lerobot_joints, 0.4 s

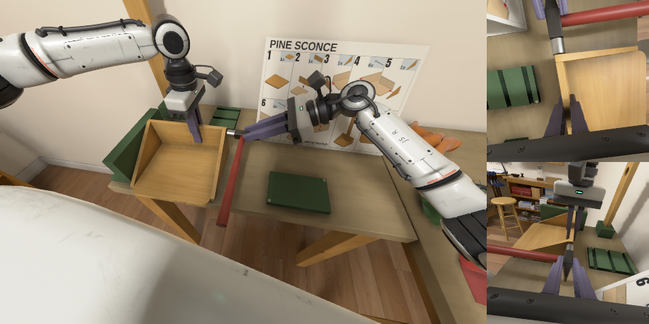R joints 64 15 -59 77 -72 66 -56, 479 129 94, -18 86 -48, 98 21 0, 21. L joints 99 58 -95 105 95 -92 -33, 451 285 56, 0 1 -100, -98 -18 0, 10. Torso joints 292. Base. Head 20 52. Camera 142 22 414, 58 21 -79, 34 -94 0
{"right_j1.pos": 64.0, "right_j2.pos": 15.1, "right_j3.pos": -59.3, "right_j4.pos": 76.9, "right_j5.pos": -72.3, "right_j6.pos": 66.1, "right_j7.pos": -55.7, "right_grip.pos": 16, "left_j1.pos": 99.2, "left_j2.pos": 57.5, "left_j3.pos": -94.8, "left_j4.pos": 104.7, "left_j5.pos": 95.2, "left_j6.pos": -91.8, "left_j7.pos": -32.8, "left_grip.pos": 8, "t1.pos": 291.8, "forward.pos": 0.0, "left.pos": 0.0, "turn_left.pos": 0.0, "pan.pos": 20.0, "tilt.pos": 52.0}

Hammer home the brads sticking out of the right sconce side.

{"right_j1.pos": 64.6, "right_j2.pos": 18.5, "right_j3.pos": -58.3, "right_j4.pos": 76.7, "right_j5.pos": -70.0, "right_j6.pos": 69.7, "right_j7.pos": -57.9, "right_grip.pos": 0, "left_j1.pos": 99.4, "left_j2.pos": 57.2, "left_j3.pos": -94.9, "left_j4.pos": 105.4, "left_j5.pos": 95.0, "left_j6.pos": -91.9, "left_j7.pos": -32.7, "left_grip.pos": 0, "t1.pos": 291.9, "forward.pos": -0.1, "left.pos": 0.6, "turn_left.pos": 0.1, "pan.pos": 19.9, "tilt.pos": 52.0}
